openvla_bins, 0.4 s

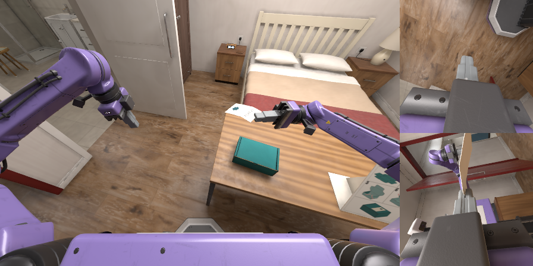R 209 -57 479, -100 7 -5, 0 62 79, 0. L -241 -33 484, 14 58 80, 0 81 -59, 0. Base. Head 0 52. Camera 717, 0 -62 -79

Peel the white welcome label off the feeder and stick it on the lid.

128 128 128 128 128 128 0 128 128 128 128 128 128 0 128 128 80 128 128
